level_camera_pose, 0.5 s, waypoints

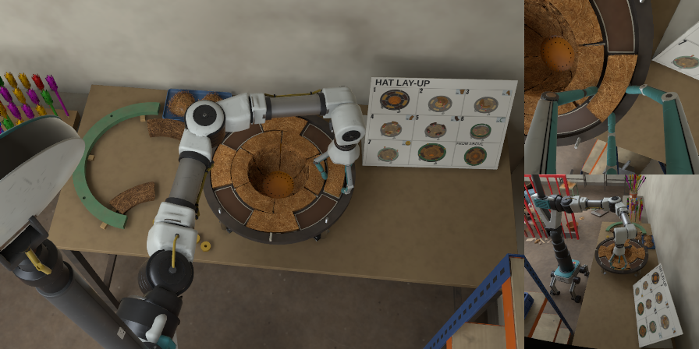R 185 1617 854, 0 100 0, 98 0 -20, 61, tips 0 -37 200, 33 18 199, -31 18 199. Base. Camera 1748, -2 88 47, 100 2 0
R546904463500600500598500480061t500500500i500500500m500500500 B500500500

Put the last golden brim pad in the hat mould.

R546906463500600500598500480065t500499500i501501500m498500500
